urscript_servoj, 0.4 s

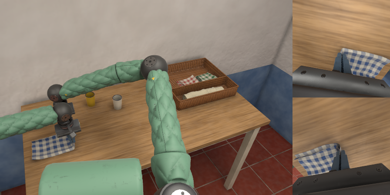R joints 114 24 -123 94 -67 72 68, 805 -66 77, -7 -6 -100, -16 -98 7, 2. L joints 99 26 -100 110 92 -77 76, 683 -58 76, 5 -8 -100, 14 99 -7, 3. Torso joints 537. Base. Camera -189 37 1019, 67 -40 -63, -48 -87 4
servoj([1.9882, 0.4216, -2.1474, 1.6490, -1.1745, 1.2592, 1.1924]) # right
rq_move(249) # right
servoj([1.7246, 0.4534, -1.7390, 1.9280, 1.6135, -1.3441, 1.3306]) # left
rq_move(249) # left
set_torso([0.537])
set_base([0.000, 0.000, 0.0000])

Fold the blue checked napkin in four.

servoj([1.9969, 0.2995, -2.1436, 1.5660, -1.1473, 1.3621, 1.2248]) # right
rq_move(250) # right
servoj([1.7044, 0.5888, -1.6935, 1.9797, 1.6365, -1.2857, 1.2581]) # left
rq_move(254) # left
set_base([0.000, 0.000, 0.0003])
